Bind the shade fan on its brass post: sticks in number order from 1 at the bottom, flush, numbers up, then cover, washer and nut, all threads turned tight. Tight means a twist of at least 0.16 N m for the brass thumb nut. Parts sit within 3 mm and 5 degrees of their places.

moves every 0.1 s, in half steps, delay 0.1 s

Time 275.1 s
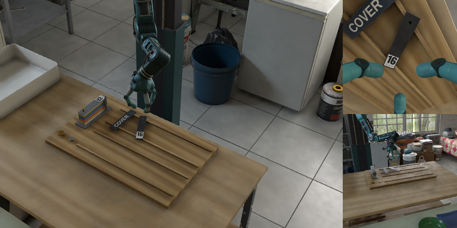C540 R478807618501599488599498489051t500466638i530517638m471517638e479752687

R500582500520494504500
R500558500513500502500
R501530502
R501510502502500499500
hold
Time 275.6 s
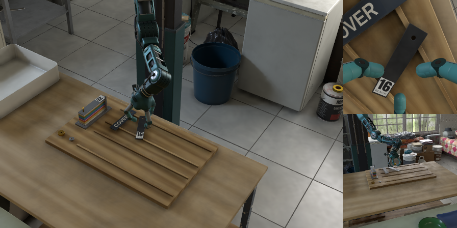C540 R478820619500600500600500491051t500466638i530517638m471517638e480747680

R498500501500500500500
hold
hold
R501510502500498494500
R499522504500496487500
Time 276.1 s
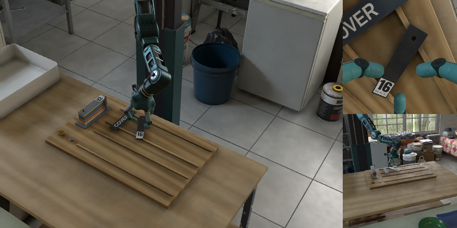C540 R478821619501600500600499492051t500466638i530517638m471517638e480747680

R499526504
R500522500498498494500
R500520500
R500520500500500500500
R500518500
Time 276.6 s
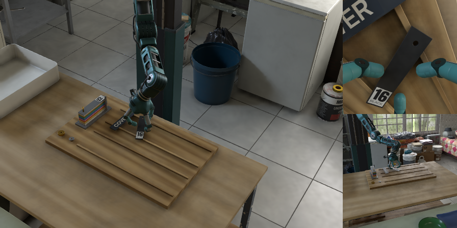C540 R478827619506600500600494493051t500466638i530517638m471517638e479747680

R500514500t500503498i497498498m503498498
Rt500505498i495497498m505497498
R500502500
Rt500498501i495497499m503498499
Ri499500499m501499499
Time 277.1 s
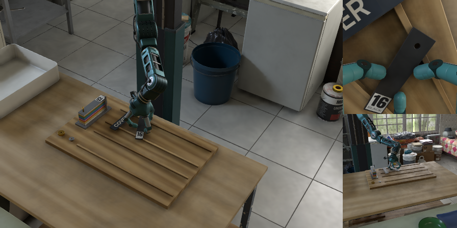C540 R478829619506600500600494493043t500469637i525515636m475515637e479747679

Rt500501500i497499498m503498498
Rt500504498i496498498m505497498
hold
R500494500
R498478501496500501500t500503498
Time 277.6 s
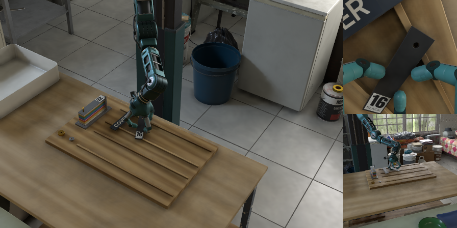C540 R478829619506600500600494493039t500468637i523513635m478513636e479747679

R498456501490500501500
R493432505484500501500
R486412507480502503500
R477396512474506505500
R472392512469516502500
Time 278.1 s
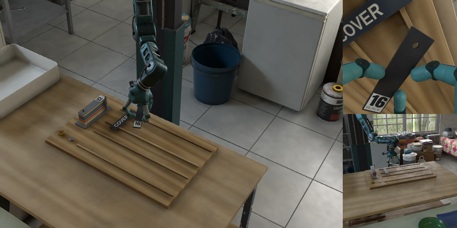C540 R475810620503599484600495492039t500468636i522513635m478513635e476754692

R467404514460540495500
R465422514452562483500
R465446514448574472500
R467462514444576462500
R469474513448576454500
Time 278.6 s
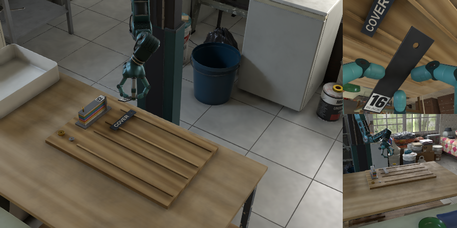C540 R467792622500583444581468451039t500468636i522513635m478513635e472760708

R469480513453576449500
R468486511463574441500
R468490511469572436500
R465494510478572431500
R465498510486572429500
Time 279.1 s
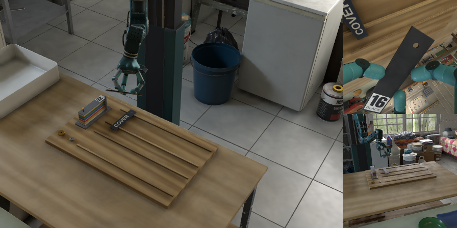C540 R458788625492563423511424436039t500468636i522513635m478513635e468762720

R465500508493570426500
R465504510500572426500
R467508507509572429500
R468512507517572433500
R470516504526574436500
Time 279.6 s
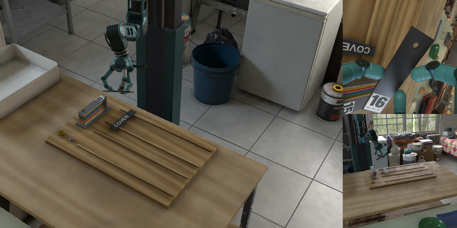C540 R449789627486572432429445456039t500468636i522513635m478513635e465761717

R470522504536574439500
R470526504540576446500
R470530504545578453500
R472532504547580458500
R470532504547582465500
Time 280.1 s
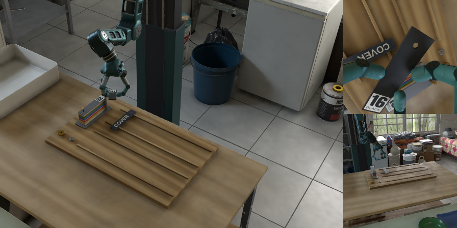C540 R442797629491595471401494508039t500468636i522513635m478513635e458758704

R460532507544578474500
R451532511538568481500
R446526515524542490500
R452516515509518497500
R472508510
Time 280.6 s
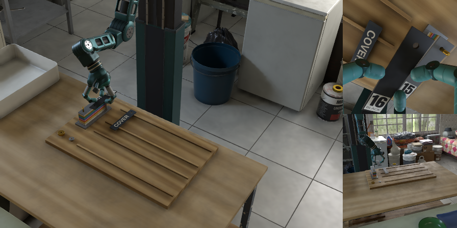C540 R430804633500600500415500553039t500468636i522513635m478513635e450755697

hold
R500500500
hold
R496500501501500502500
R474506511505500509500
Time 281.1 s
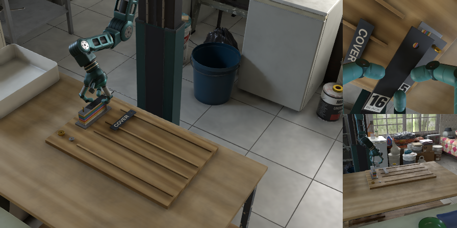C540 R429804633500600500415500553039t500468636i522513635m478513635e450755697

R453510518510498516500
R452510519510498516500
R465506514508500512500
R481506507505500507500
R494506500
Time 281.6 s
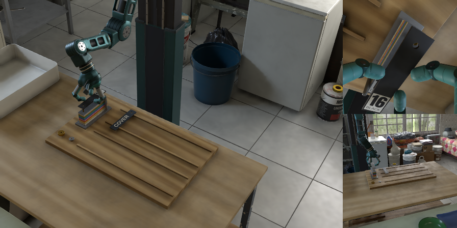C540 R419806637489599507416487552039t500468636i522513635m478513635e448754696

R500512500
R502516499
R501512502
hold
R500500500
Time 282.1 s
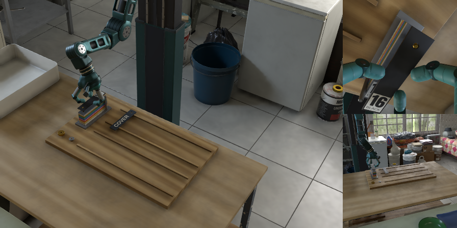C540 R419809637489599507416487552039t500468636i522513635m478513635e448754697

hold
R500502500
R502512499500502500500
R502522499500504500500
R502520499500504500500t500502500i500500501m500500499
R500510500t500500501i504502502m496502502
R500504500t500499501i507504503m493504503
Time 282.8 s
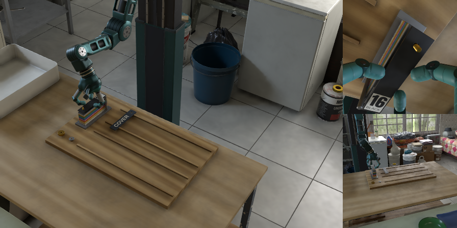C540 R419812637489599507417487554039t500468637i523513636m478513635e448754697

Rt500498501m493504503
hold
Rt500498502
R500502500499500498500t500498502
R502502499492500488500t500497502
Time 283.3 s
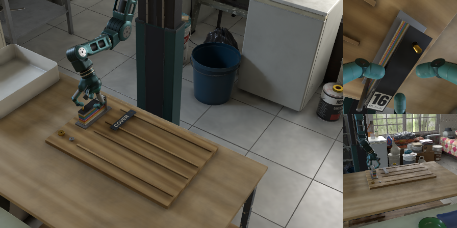C540 R419813637489599507417487554050t500468637i529517638m470517639e448754697

R502502499486500479500t500497502m501500500
R500500500490502482500t500498502
Rt500500501
R500500500499500498500t500501500
R502500499t500504497i498499498m502499498
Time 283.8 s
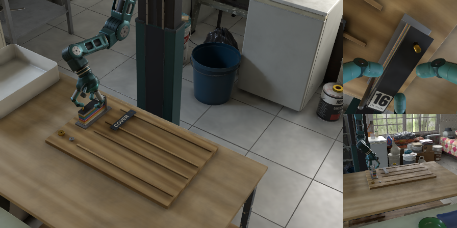C540 R420813637500600500416500555051t500465639i529517638m471517639e446754698

Rt500506497i496498498m504498498
Rt500504498i496498499
Ri496497499m503498499
Ri496497500m505497500
Rt500501500m504498500
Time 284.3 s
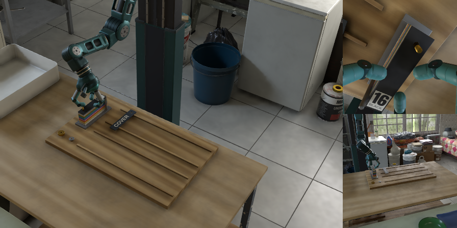C540 R420813637500600500416500555042t500470636i525514636m475515637e446754698

Rt500499500i499499499m501499499
Rt500502499i497498497m503498497
Rt500501499i498499498m502499498
Rt500501500i499500500m501500500
Rt500500501i501501501m499501501
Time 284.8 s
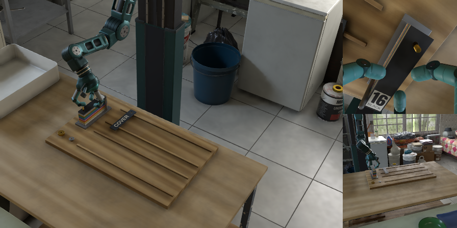C540 R420813637500600500416500555039t500469637i523513635m477513636e446754698

Rt500499500i502501501m498501501
Rt500498500i503502501m497502501
Rt500497501i503502501m497502501
Rt500497502i505503502m495503502
hold
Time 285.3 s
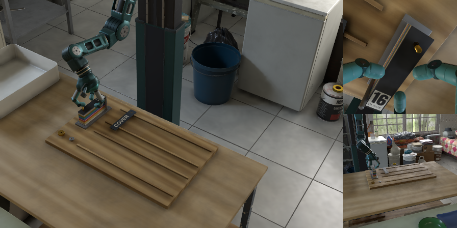C540 R420813637500600500416500555046t500467638i526515637m474515637e446754698

Rt500500501
Rt500501500
hold
hold
R500466500
R496436495499496503500
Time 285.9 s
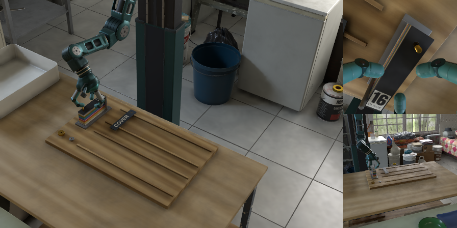C540 R420812637500600500416500555051t500467639i529517638m471517639e446754698

R484442472492474520500
R473470446487448536500
R474486433488432544500
R482486430490428544500
R496488434490426539500
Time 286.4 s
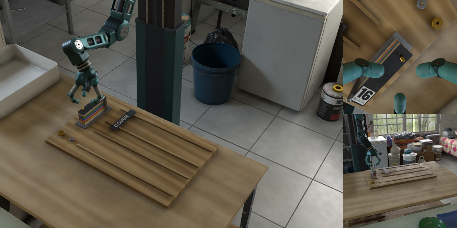C540 R415802626477597488404480522051t500467639i529517638m471517639e447751691

R506490439493426536500
R516494444497426535500
R527498448500424532500
R537502455504422528500
R546504461505420526500
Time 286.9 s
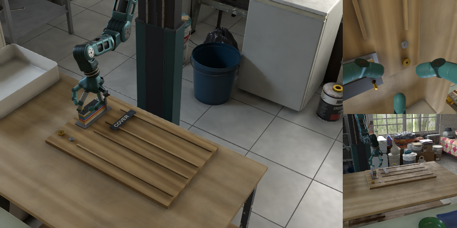C540 R418800610465587465421452462051t500467639i529517638m471517639e451748684

R553510469509420525500
R557514476512420521500
R561516485515422520500
R564520495517420519500
R568524506522420516500
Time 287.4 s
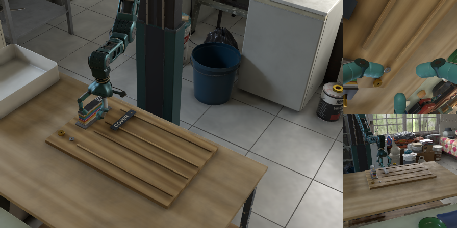C540 R432803604478585452476447418051t500467639i529517638m471517639e458748681

R567530517526420514500
R566532530530420513500
R562536544534422513500
R558540558538422512500
R551542569542424511500
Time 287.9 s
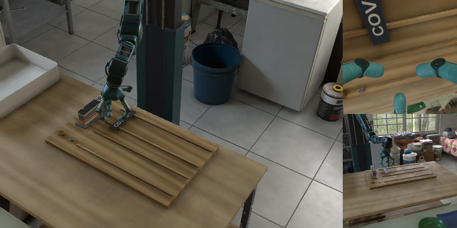C540 R449812611497594467543471415051t500467639i529517638m471517639e465749681

R544542584546424510500
R535540587548430509500
R519526561532456506500
R507510525513482502500
hold
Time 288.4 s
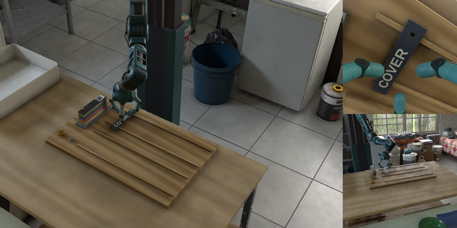C540 R458820630500600499584500445051t500467639i529517638m471517639e470752685

hold
hold
hold
R500510500496502495500
R501520502492502490500
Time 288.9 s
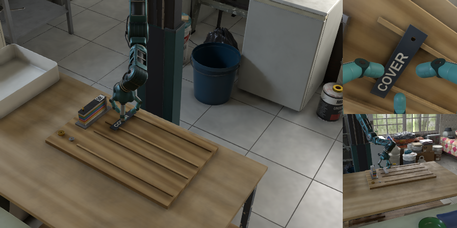C540 R458821630501600500584499445051t500467639i529517638m471517639e470752685

R499524503
R499522503
R500522500
R500522500
R502518499
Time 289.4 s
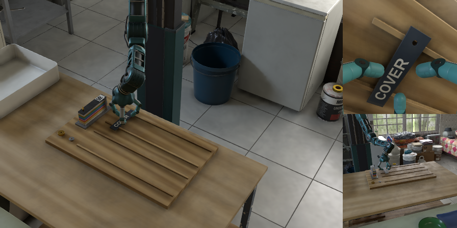C540 R458827630505600497583494445051t500467639i529517638m471517639e469752686

R500514500t500503498i498499498m502499498
Rt500505498i496498498m504498498
Ri496498498m504498498
Rt500498501i496498500
Rt500497501i495497500m505497500
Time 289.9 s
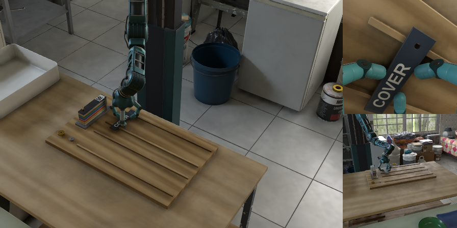C540 R458829630505600496583494445044t500470637i526515637m473515637e469752685

Ri499500499m501499499
Rt500502499i498499498m503498498
Rt500504499i497499498m503498498
Rt500504498i496498498m504498498
Rt500504497i497498499m503498499
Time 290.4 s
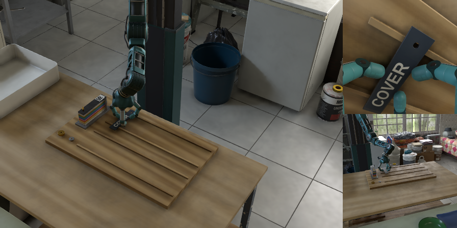C540 R458829630505600496583494445040t500468638i523513635m477513635e469752686

R500496500
R500486500
R500474500
R500460500
R500452494497502499500
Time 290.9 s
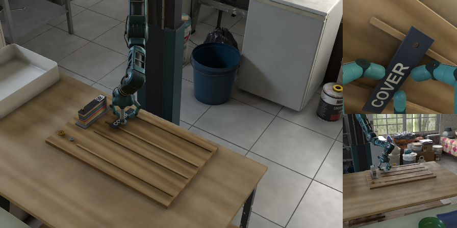C540 R458825630505600496583494445039t500469636i522513635m478513636e469752687

R493448462484520497500
R485450427470538493500
R479450410463550492500
R474450414463552492500
R471450428465552491500
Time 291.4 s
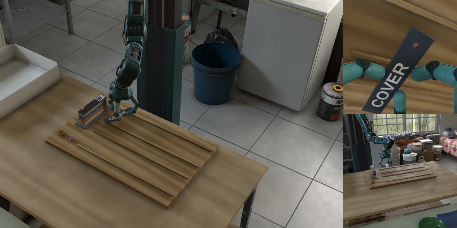C540 R455812615505597475565478427039t500469636i522513635m478513636e466750682

R466452438467552490500
R465456447469552490500
R461458454473552488500
R460462465476552487500
R458464470476552487500
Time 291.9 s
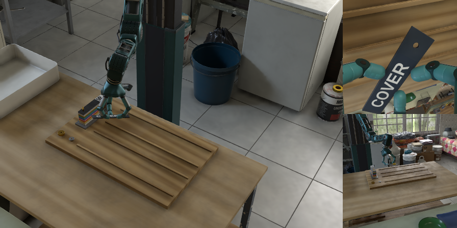C540 R446800600495586450524452416039t500469636i522513635m478513636e462747679

R457470479479554488500
R455474486482554485500
R456478494484552484500
R458482500486552484500
R460486506488552483500
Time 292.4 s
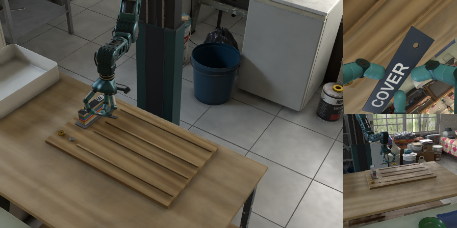C540 R434793596479579442479438424039t500469636i522513635m478513636e457747679

R461488509489554481500
R463492515491552480500
R466494518492552482500
R468496524493552481500
R471498527497552478500
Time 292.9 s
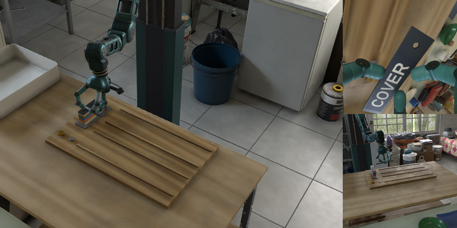C540 R424791599466578448438440450039t500469636i522513635m478513636e453748682

R475502532498550475500
R480506534500550475500
R486512539502550474500
R491514541502550474500
R497518547505550473500
